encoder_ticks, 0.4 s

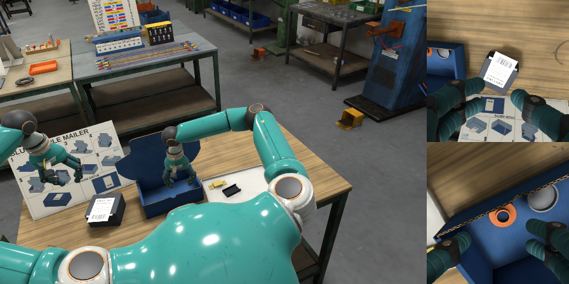R joints 98 41 -87 92 94 -76 4, 477 -60 937, 6 0 -100, 39 92 2, 55, tips 0 -36 145, 12 36 146, -12 36 146. L joints 99 88 -63 111 112 -92 -41, 413 280 1162, 17 -14 -98, 1 99 -14, 26, tips 0 22 146, 12 -21 147, -12 -21 146. Torso joints 486. Base. Camera -358 86 1739, 76 -27 -59, -39 -92 -7
3162,2516,1054,3096,3112,1183,2091,55,0,-36,145,12,36,146,-12,36,146,3178,3053,1329,3306,3322,1003,1580,26,0,22,146,12,-21,147,-12,-21,146,486,0,0,2048

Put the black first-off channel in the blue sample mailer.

3123,2742,1036,3230,3131,1200,2402,59,0,-39,145,12,37,147,-12,37,146,3179,3052,1328,3306,3322,1002,1580,26,0,21,145,12,-21,146,-12,-21,147,486,0,0,2048
